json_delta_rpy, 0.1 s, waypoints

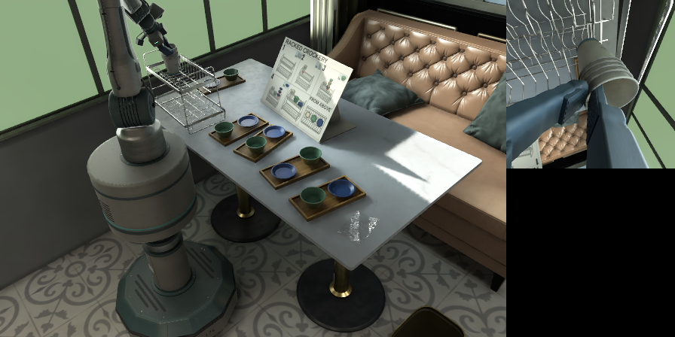R 384 386 1017, 49 19 -85, 36 84 40, 6. Base. Camera -389 -1217 1717, 46 64 -62, 78 -63 -7

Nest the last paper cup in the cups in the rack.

{"arm": {"position": {"x": 0.3, "y": -3.4, "z": -0.4}, "rotation": {"roll": 1.5, "pitch": -0.1, "yaw": 0.0}, "grip": 0.08}, "base": {"forward": 0.2, "left": 0.6, "turn_left": 0.0}}
